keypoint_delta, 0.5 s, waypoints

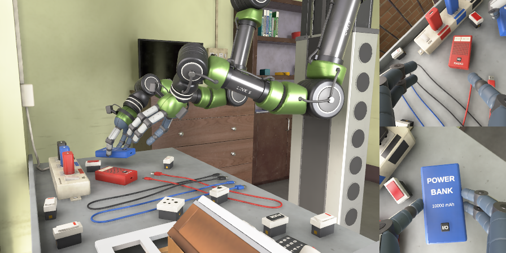R -246 230 970, -37 92 14, 33 -1 94, 56, tips 0 -36 145, 12 37 146, -12 37 146. L -122 150 767, -67 74 -4, 31 33 89, 79, tips 0 49 146, 12 -48 147, -12 -47 147. Base. Camera 1003, 0 16 99, 100 0 0

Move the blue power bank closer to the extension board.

R483533493493494553515496508t500524494i500479496m500479496 L500500500502501504499498496t500500500i500500500m500500500 B500499500
